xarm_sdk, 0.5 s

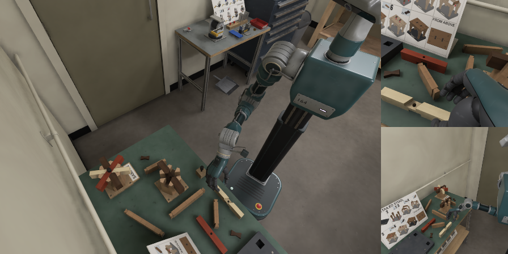R 422 -128 85, 12 42 -90, 97 -25 1, 40, tips 15 19 125, 21 75 126, 4 74 125, -12 75 122, -28 77 109. Camera 814 -43 978, -51 -35 -79, -59 80 3
arm.set_servo_cartesian([421.7, -128.4, 84.9, 179.5, -26.1, 75.6])
arm.set_gripper_position(358)
arm.move_thumb(15.1, 19.0, 124.6)
arm.move_index(20.8, 74.5, 125.6)
arm.move_middle(3.9, 74.3, 125.3)
arm.move_ring(-12.4, 74.8, 121.8)
arm.move_little(-28.1, 76.6, 109.5)

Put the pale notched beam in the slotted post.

arm.set_servo_cartesian([421.6, -126.4, 78.3, 179.4, -26.2, 75.6])
arm.move_thumb(15.2, 19.1, 124.6)
arm.move_index(20.8, 74.6, 125.6)
arm.move_little(-28.0, 76.7, 109.5)
